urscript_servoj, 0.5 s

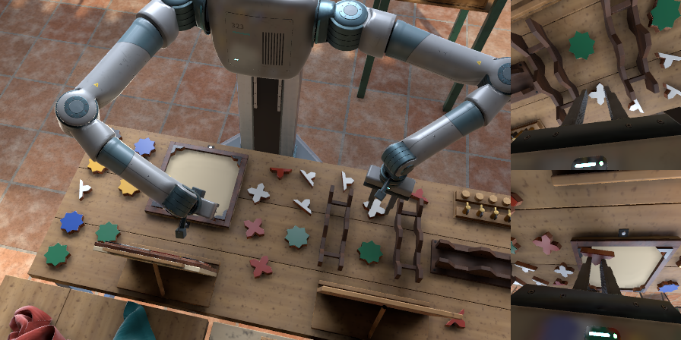R joints 86 27 -109 96 -69 74 -106, 495 -94 75, -42 10 -90, -22 -97 -1, 21. L joints 84 78 -106 129 -105 74 -141, 413 417 89, 1 0 -100, -24 -97 0, 41. Torso joints 734. Base. Camera 1168 184 1429, -52 -10 -85, -17 98 -1
servoj([1.5030, 0.4706, -1.9086, 1.6670, -1.2062, 1.2917, -1.8417]) # right
rq_move(214) # right
servoj([1.4743, 1.3647, -1.8505, 2.2457, -1.8389, 1.2899, -2.4604]) # left
rq_move(173) # left
set_torso([0.734])
set_base([0.000, 0.000, 0.0000])

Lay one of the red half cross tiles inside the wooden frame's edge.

servoj([1.4984, 0.4836, -1.9485, 1.7093, -1.2500, 1.3266, -1.9766]) # right
rq_move(235) # right
servoj([1.4528, 1.3297, -1.9465, 2.2464, -1.9210, 1.2090, -2.4843]) # left
set_base([0.000, 0.000, -0.0003])
